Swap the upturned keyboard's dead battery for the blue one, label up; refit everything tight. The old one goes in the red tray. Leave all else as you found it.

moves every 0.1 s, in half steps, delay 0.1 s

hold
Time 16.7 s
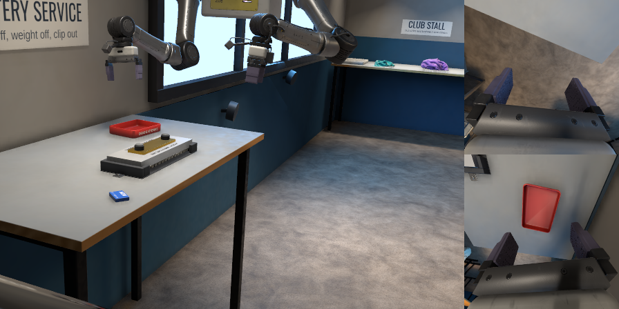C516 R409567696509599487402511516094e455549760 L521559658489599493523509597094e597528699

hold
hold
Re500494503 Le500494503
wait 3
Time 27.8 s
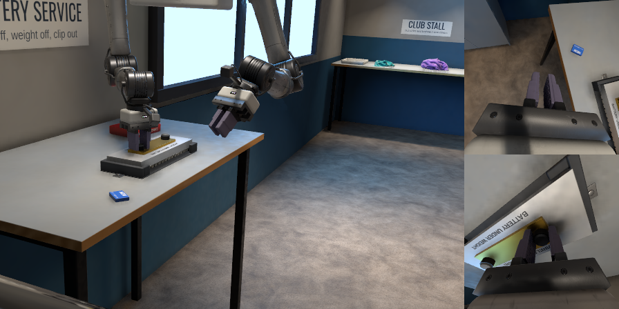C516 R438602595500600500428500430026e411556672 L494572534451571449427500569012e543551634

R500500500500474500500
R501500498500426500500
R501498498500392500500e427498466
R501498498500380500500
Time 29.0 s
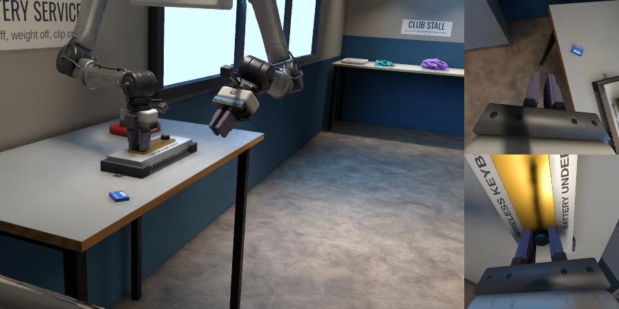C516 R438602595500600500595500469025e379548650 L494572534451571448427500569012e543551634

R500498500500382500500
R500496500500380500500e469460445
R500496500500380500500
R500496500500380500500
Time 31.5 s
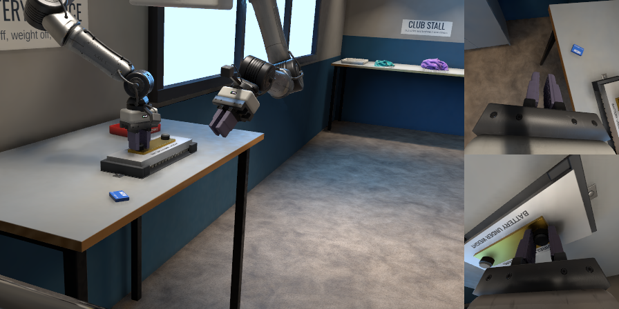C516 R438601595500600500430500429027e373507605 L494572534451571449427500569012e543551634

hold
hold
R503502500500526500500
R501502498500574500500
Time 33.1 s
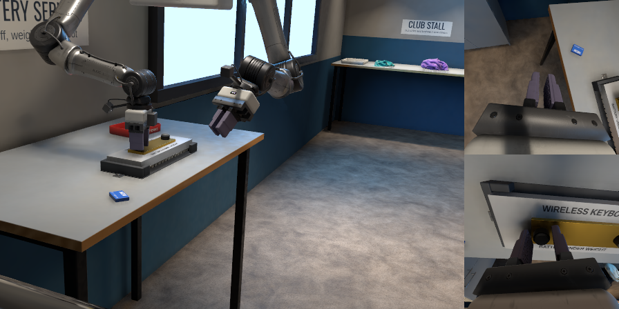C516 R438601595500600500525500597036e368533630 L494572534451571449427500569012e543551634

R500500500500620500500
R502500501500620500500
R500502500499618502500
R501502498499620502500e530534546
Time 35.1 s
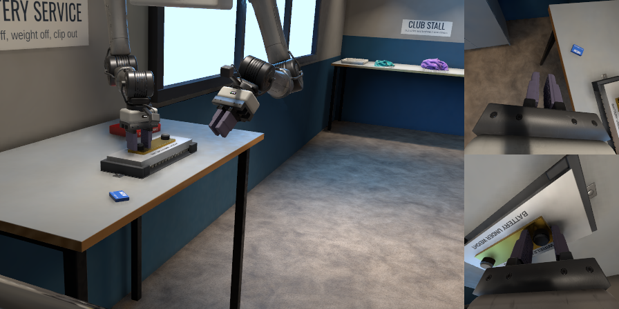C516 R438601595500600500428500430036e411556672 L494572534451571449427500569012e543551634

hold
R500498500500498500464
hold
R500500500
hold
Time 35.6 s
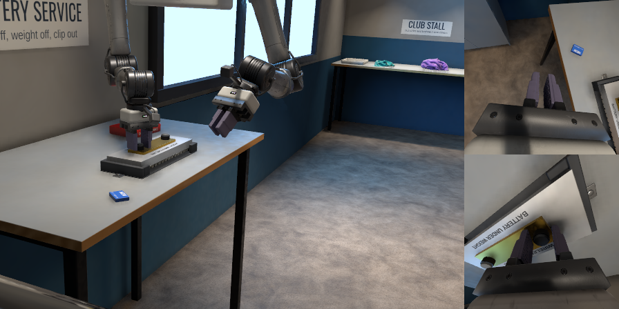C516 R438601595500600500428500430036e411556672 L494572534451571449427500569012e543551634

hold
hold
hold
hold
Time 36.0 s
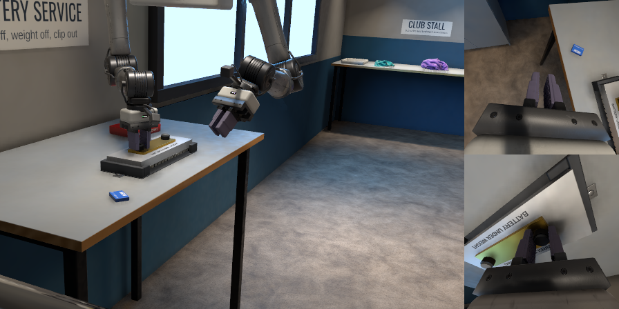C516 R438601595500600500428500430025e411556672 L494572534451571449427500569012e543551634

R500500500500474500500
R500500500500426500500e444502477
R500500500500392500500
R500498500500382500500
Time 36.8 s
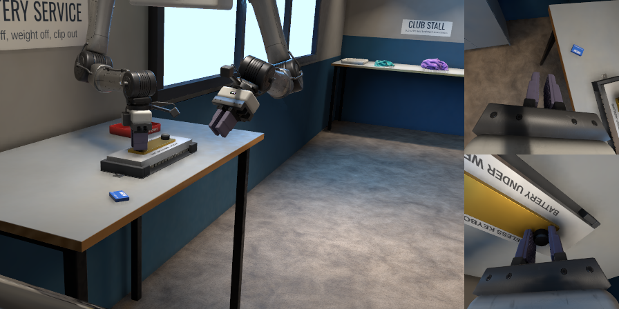C516 R438601595500600500545500411025e390554661 L494572534451571448427500569012e543551634

R500498500500380500500
R500498500500380500500
R500498500500382500500
R500498500500380500500e461464447
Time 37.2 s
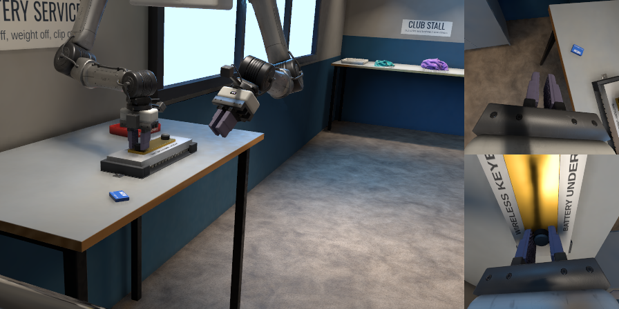C516 R438601595500600500598500479025e379548650 L494572534451571448427500569012e543551634

R500498500500380500500
R500498500500380500500
R500498500500380500500
R500496500500382500500
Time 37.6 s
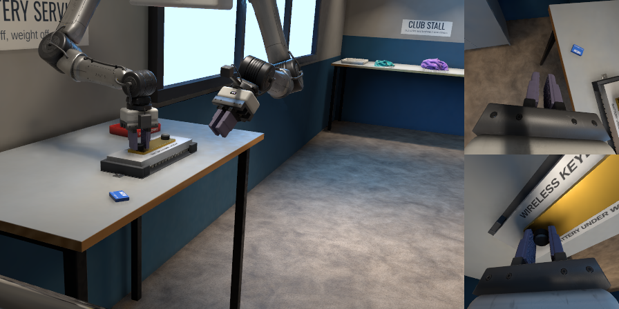C516 R438601595500600500577500564025e371541639 L494572534451571448427500569012e543551634

R500496500500382500500e482456448
R500496500500380500500
R500496500500380500500
R500496500500382500500
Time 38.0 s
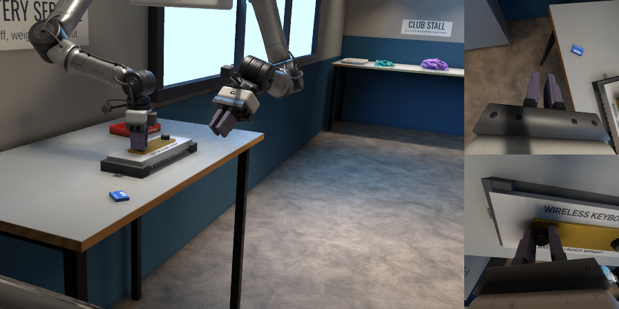C516 R438601595500600500498500600025e367532629 L494572534451571448427500569012e543551634

R500496500500380500500
R500496500500380500500
R500496500500380500500e506452454
R500496500500380500500
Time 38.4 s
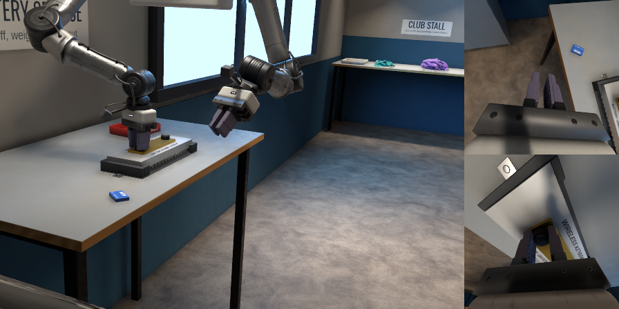C516 R438601595500600500421500561025e367523619 L494572534451571448427500569012e543551634

R500496500500380500500
R500496500500382500500
R500496500500382500500
R500494500500380500500
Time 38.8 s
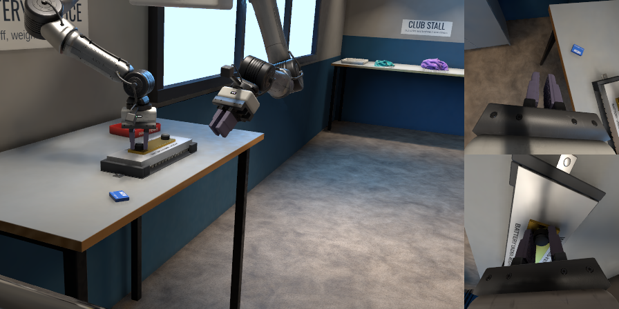C516 R438601595500600500403500476025e369513610 L494572534451571448427500569012e543551634

R500494500500406500500
R500494500500454500500
hold
hold
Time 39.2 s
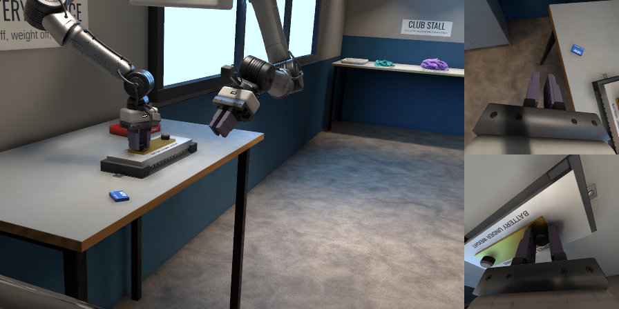C516 R438601595500600500430500429025e373507605 L494572534451571449427500569012e543551634

R500494500500500500511
hold
hold
hold
hold
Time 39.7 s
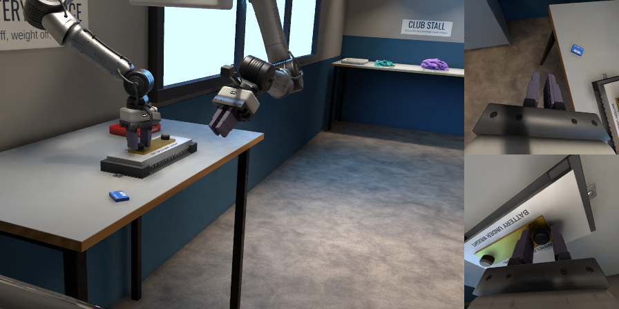C516 R438600595500600500430500429036e373506605 L494572534451571449427500569012e543551634

hold
R500502500500510500500
R500502500500550500500
R500500500500594500500
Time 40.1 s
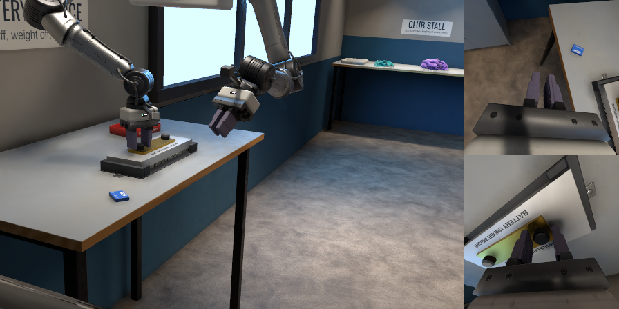C516 R438600595500600500425500434036e372507605 L494572534451571449427500569012e543551634

R502500501500616500500
R502500501500620500500e484540533
R500502500500620500500
R500502500499620502500
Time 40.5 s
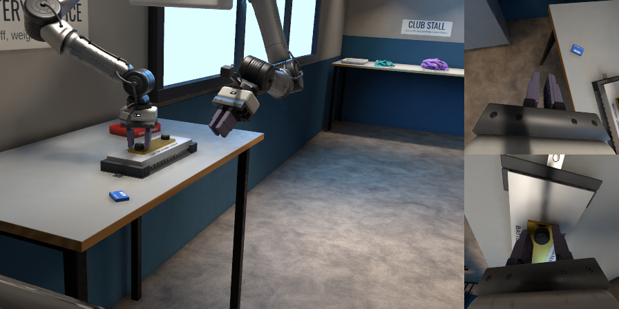C516 R438600595500600500401500514036e369515612 L494572534451571449427500569012e543551634

R500502500499620502500
R500500500500620500500
R500500500500620500500
R500500500500618500500
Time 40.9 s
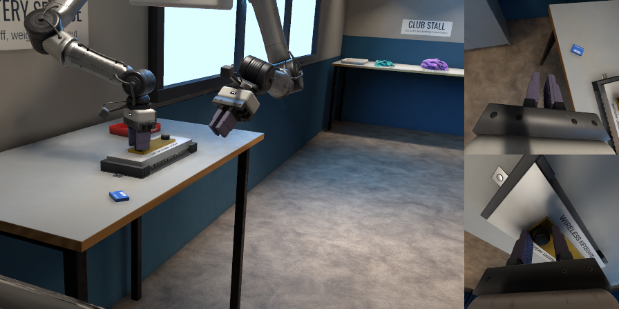C516 R438601595500600500450500587036e367524621 L494572534451571449427500569012e543551634

R500502500500618500500e504538541
R500502500500620500500
R500500500499618502500
R502500501499618502500
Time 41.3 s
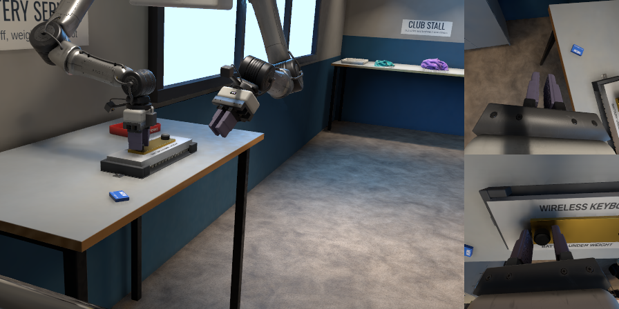C516 R438601595500600500537500593036e368533630 L494572534451571449427500569012e543551634

R502500501500618500500
R500500500500620500500
R500500500500620500500e527534546
R500502500500618500500
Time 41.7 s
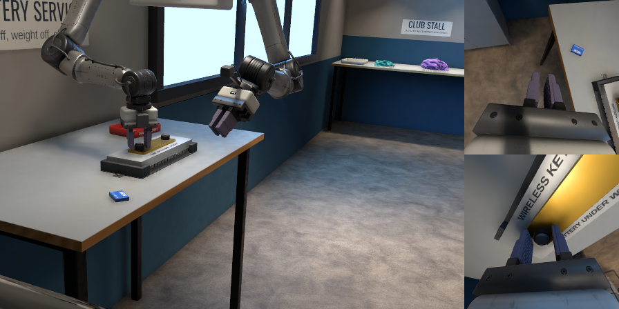C516 R438601595500600501596500529036e372542641 L494572534451571449427500569012e543551634

R500502500499618502500
R502500501499618502500
R503500500498620499500e544528547
R501500498500620500500
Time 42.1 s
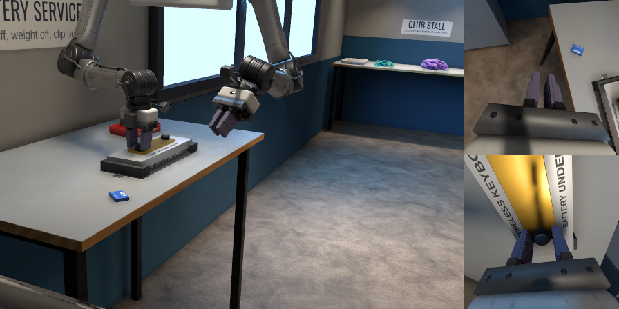C516 R438601595500600500583500444036e380550652 L494572534451571449427500569012e543551634

R498500499500620500500
R502500501499618502500
R502502501499618502500e564514542
R501500498500618500500
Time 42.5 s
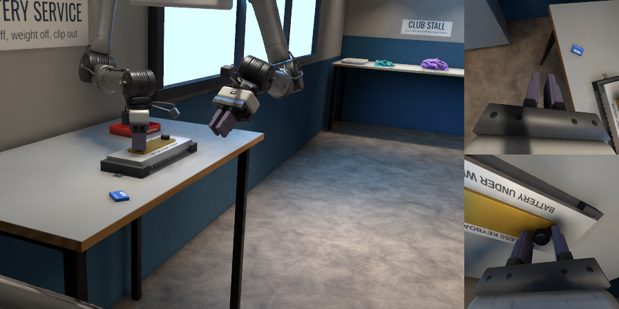C516 R438601595500600500507500400036e393555663 L494572534451571449427500569012e543551634

R501500498500618500500
R502500501499612502500e571504532
R500500503499570502500
R498500499499524502500
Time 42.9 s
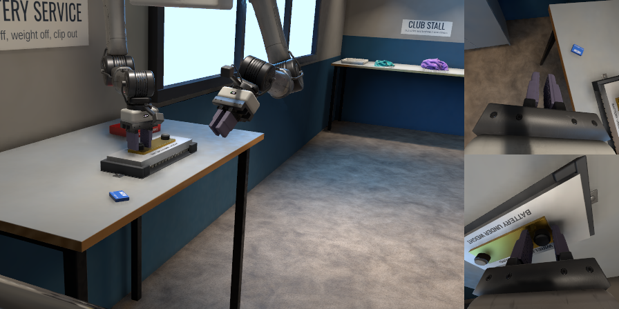C516 R438601595500600500431500428036e408556671 L494573534451571449427500569012e543551634

hold
hold
R500498500500498500464
hold
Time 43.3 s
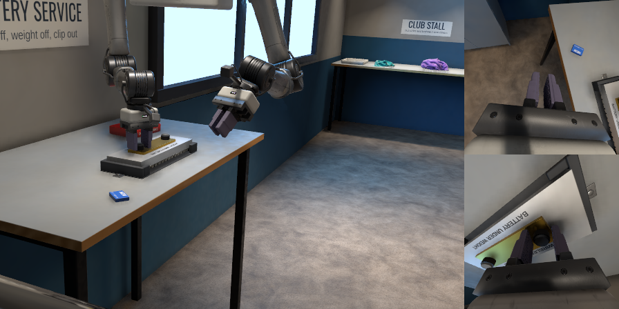C516 R438601595500600500428500430036e410556671 L494572534451571449427500569012e543551634

R500500500
hold
hold
hold
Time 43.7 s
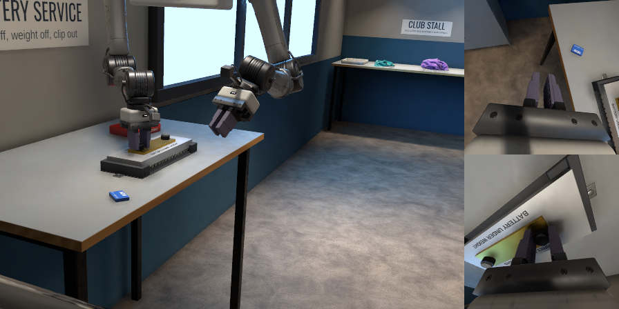C516 R438601595500600500428500430025e410556671 L494572534451571449427500569012e543551634

R500500500500492500500
R500500500500450500500
R500500500500406500500e436498471
R500500500500384500500
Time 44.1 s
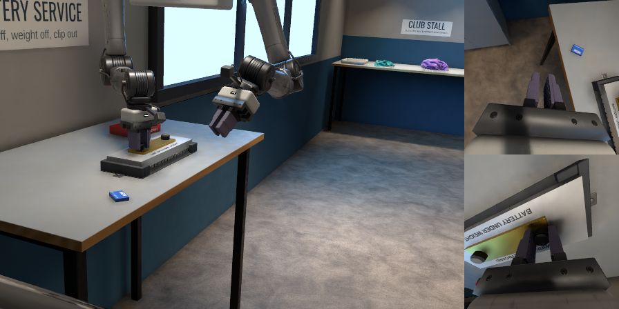C516 R438601595500600500448500414025e407556670 L494572534451571449427500569012e543551634

R500500500500380500500
R500500500500380500500e429486455
R500500500500380500500
R500498500500382500500
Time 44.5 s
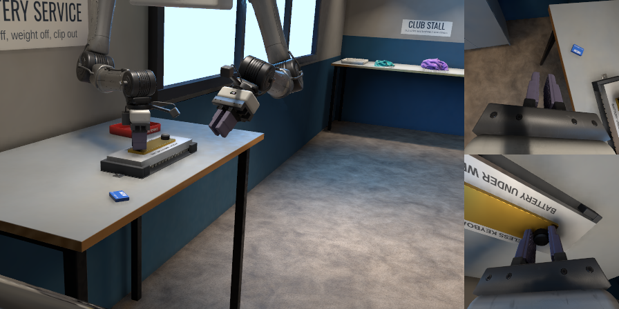C516 R438601595500600500535500406025e391554662 L494573534451571448427500569012e543551634

R500498500500380500500e444474449
R500498500500380500500
R500498500500382500500
R500498500500380500500e459464445
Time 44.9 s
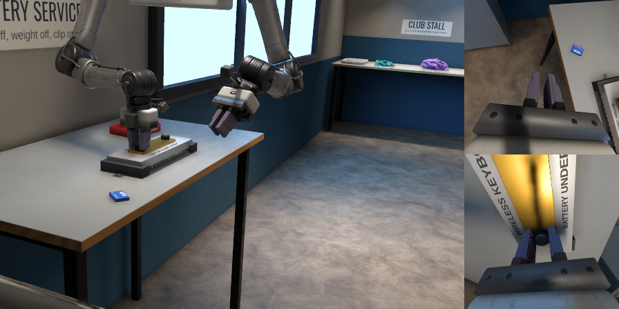C516 R438601595500600500595500469025e379549651 L494572534451571448427500569012e543551634

R500498500500380500500
R500498500500380500500
R500498500499382502500
R500498500499380502500
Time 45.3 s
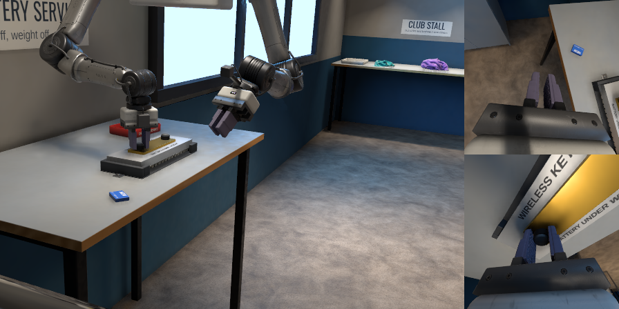C516 R438601595500600500584500555025e371541640 L494572534451571448427500569012e543551634

R500498500500380500500e481456447
R500498500500380500500
R500498500500380500500
R500498500500382500500
